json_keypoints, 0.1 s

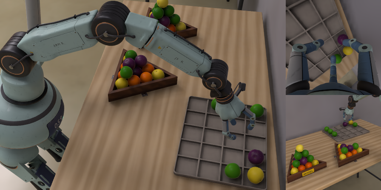R 732 11 120, 43 3 -90, 50 -84 21, 57, tips 0 -37 146, 31 18 147, -32 18 146. Base. Camera 614 -895 1113, -17 69 -70, 97 24 0
{"arm": {"points": [679.7, 7.9, 228.6, 712.3, 43.5, 112.2, 750.8, -20.9, 128.6], "thumb": [0.0, -36.7, 146.3], "index": [31.3, 18.2, 146.6], "middle": [-31.5, 18.0, 146.3]}, "base": [0.0, 0.0, 0.000]}

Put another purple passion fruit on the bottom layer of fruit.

{"arm": {"points": [714.5, -16.1, 212.9, 758.1, 16.4, 99.3, 790.0, -50.6, 118.3], "thumb": [0.0, -36.8, 146.3], "index": [31.4, 18.2, 146.5], "middle": [-31.2, 18.1, 146.3]}, "base": [-0.2, 0.0, 0.000]}
